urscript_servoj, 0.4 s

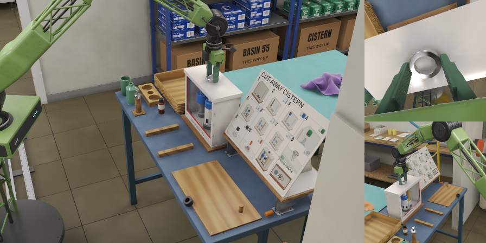R joints -15 43 81 0 56 -11, 943 231 1044, 0 0 -100, 44 -90 0, 52. Torso joints 648. Base. Camera 961 -1389 1908, -7 83 -56, 100 9 0
servoj([-0.2559, 0.7502, 1.4077, 0.0014, 0.9848, -0.1996])
rq_move(126)
set_torso([0.648])
set_base([0.000, 0.000, 0.0000])

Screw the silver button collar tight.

servoj([-0.2546, 0.7496, 1.4091, 0.0022, 0.9829, 0.4564])
rq_move(149)
set_base([0.000, 0.000, 0.0001])
